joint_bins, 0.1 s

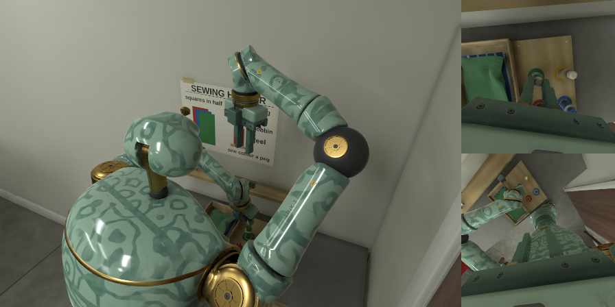R joints 146 14 -87 89 -88 130 -137, 316 -18 1354, 0 0 -100, -13 -99 0, 30. L joints 91 23 -109 108 82 -84 117, 466 71 908, 34 0 -94, -3 -100 -1, 17. Torso joints 358. Base. Camera -196 -446 1749, 62 58 -53, 68 -73 1

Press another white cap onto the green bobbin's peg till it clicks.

128 128 128 128 128 128 128 70 127 127 128 127 127 129 127 21 128 128 128 128
